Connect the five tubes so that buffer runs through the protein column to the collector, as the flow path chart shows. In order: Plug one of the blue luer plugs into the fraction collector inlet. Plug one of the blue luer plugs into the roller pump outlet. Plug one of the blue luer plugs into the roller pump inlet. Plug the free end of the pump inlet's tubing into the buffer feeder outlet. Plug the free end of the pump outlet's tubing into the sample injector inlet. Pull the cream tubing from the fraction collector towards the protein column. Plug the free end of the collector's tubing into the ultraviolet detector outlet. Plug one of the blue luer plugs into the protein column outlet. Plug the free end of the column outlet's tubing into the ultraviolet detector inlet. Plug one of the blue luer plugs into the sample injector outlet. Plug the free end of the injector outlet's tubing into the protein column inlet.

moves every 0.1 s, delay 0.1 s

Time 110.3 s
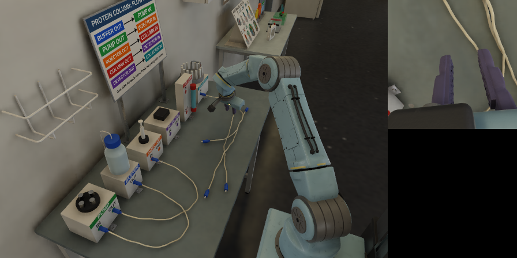C540 R536684511516595527577505436027e560597434

R499500499500497500500
R498500498500493500500
R497500496500488499500
R495500495500483499500
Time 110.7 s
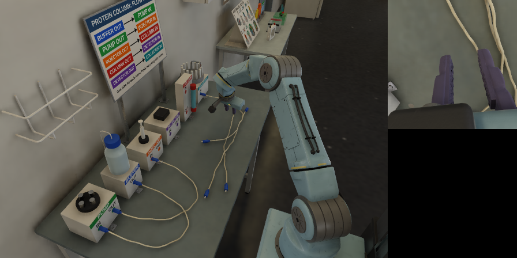C540 R535684510514595528583505445027e561596433

R494500493500479499500
R494499492500476498500
R493499491500474498500
R492500491500473499500
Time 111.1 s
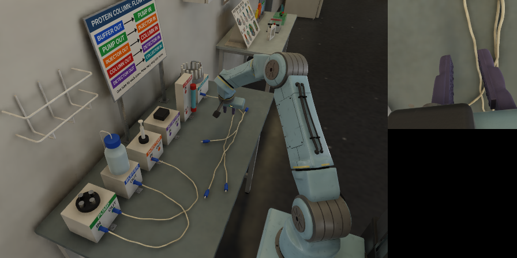C540 R533684507507595531596502473027e564593432

R493500491501474499500
R493500491501474499500e517497500
R492500490501474499500e519499501
R493500491501474499500
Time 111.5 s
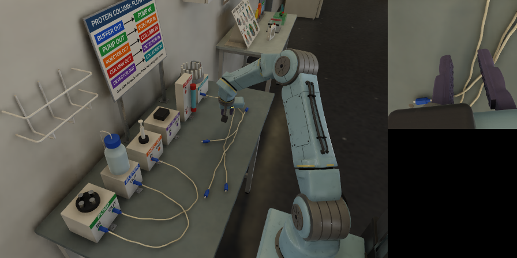C540 R529684503494594533598500518027e572591432

R492500490501474499500
R493500490501474499500
R493500491501474499500
R493500491501474499500
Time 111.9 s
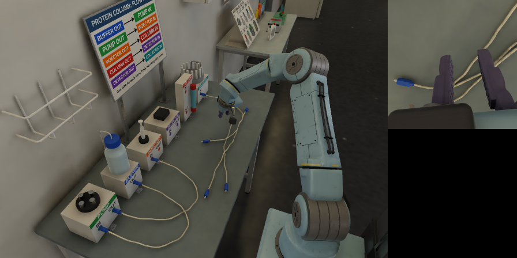C540 R526684499483594530583497555027e579592432

R493500490502474499500
R493500490502474500500
R493501490502474500500
R493501490502474500500e521513507
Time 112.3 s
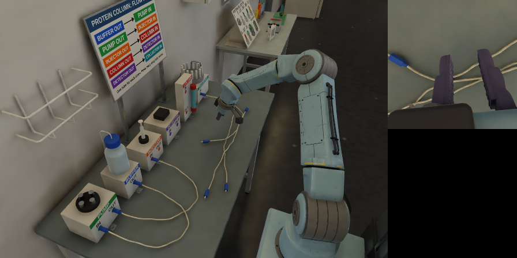C540 R523685494474593524555494583027e587595434

R492501489501474500500
R493501490501474500500
R493501490502474501500
R493502490502474501500
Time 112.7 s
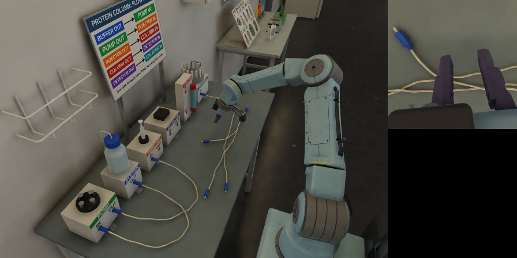C540 R519685490466593514518492598027e594601437

R493503490502474501500
R493503490501474501500
R494504490501474501500
R494505491502474502500
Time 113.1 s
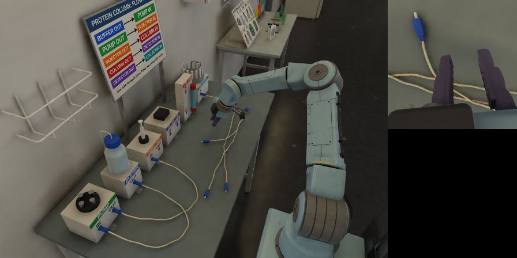C540 R517686486462593503483490598027e597607440

R494505491502474502500e504520509
R494506492501474501500e501522510
R495508493501475501500
R495508494501476502500
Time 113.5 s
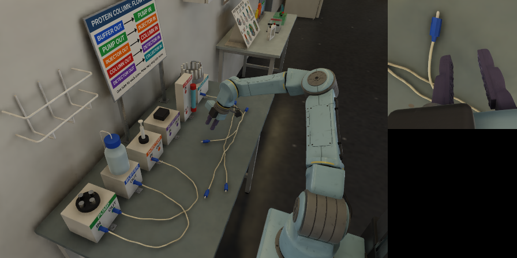C540 R514689482462592490446487583027e599615444

R497506496500481502500
R498505498500488501500
R499503499500494500500
hold
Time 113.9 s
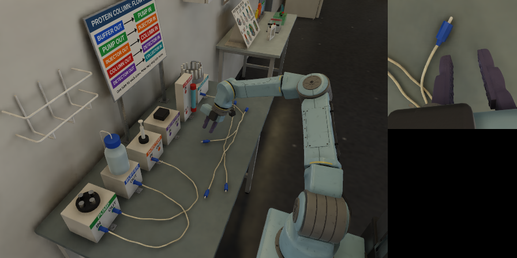C540 R513691480464591481428485567027e597621447

hold
R501500500500500500500
hold
R500500500
R499500499500504500500
R498501497500508500500
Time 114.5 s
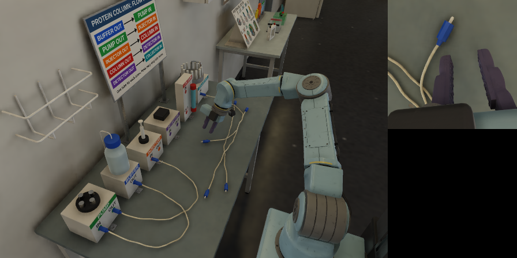C540 R513691480464591481428485567027e597621447

R498503495499514499500
R498504494499519499500
R497505492498522499500
R497505491498524499500e500486494
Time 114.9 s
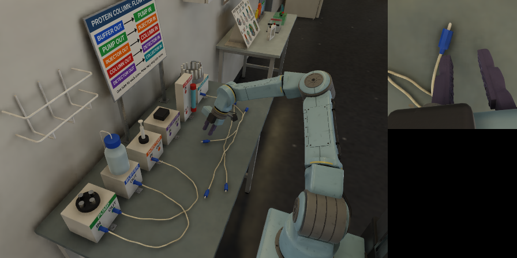C540 R512693478461591489446487583027e598618445

R496505491498525499500e496483493
R497505492498525499500e492480492
R497505493498521499500e490482493
R498505494499517500500
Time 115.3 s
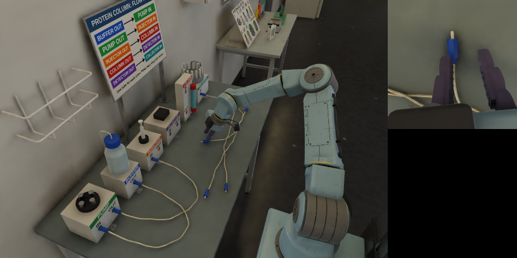C540 R510695474461592502483491598027e595609442

R498507495499511500500
R498509496500505500500
R497512498
R498511499500500500473
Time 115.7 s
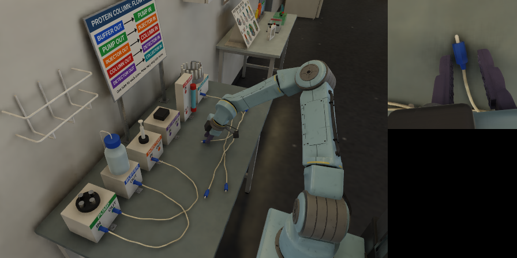C540 R509699472461592506493491599027e591607441

R499507502
R499502503
hold
R500501501
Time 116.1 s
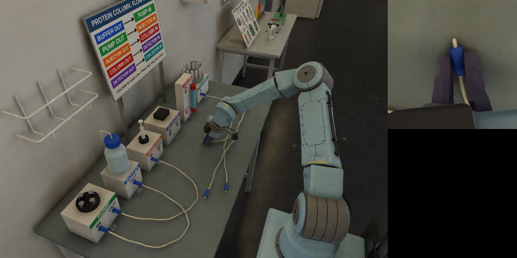C540 R509701473461592505493491599012e591608442

hold
hold
R499492501
R499482503500502499500
R497473505501507499500
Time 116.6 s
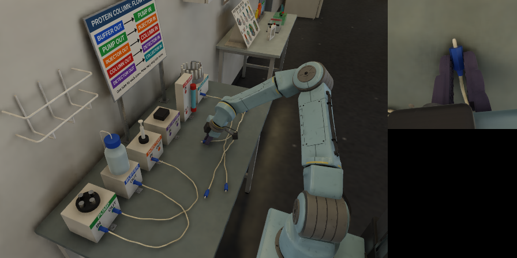C540 R509698473461592505493491599012e591606441

R494469509502512500500
R486472521503515500500e481482491
R479479533504517499500e471492497
R476491534503516499500
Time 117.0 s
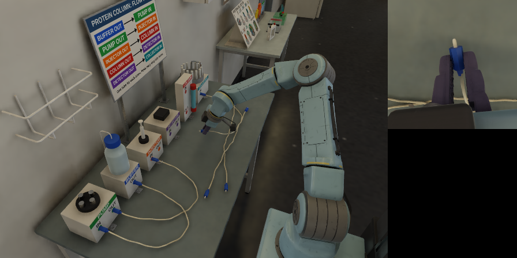C540 R506687478463592514509489599012e586599437

R478499528503514499500
R482504522503511499500
R483506516502509499500
R484507512502508499500
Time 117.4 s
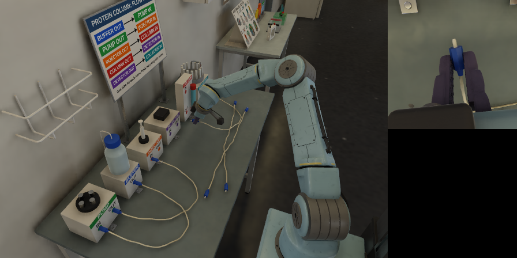C540 R496685491468591525530484594012e572600438

R486506508502506499500
R492504504501504500500
hold
hold
